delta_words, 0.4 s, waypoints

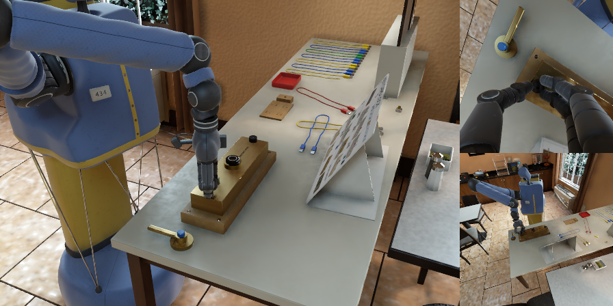R -67 707 984, -1 100 0, -6 0 100, 12, tips 0 -18 176, 15 16 177, -15 17 177. Base. Camera 816, -1 52 85, 100 1 0

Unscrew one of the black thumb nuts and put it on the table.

R right 1 away 2 tipaway 1 ccw 46 close 12t500514495i500492497m500492497 B500500500
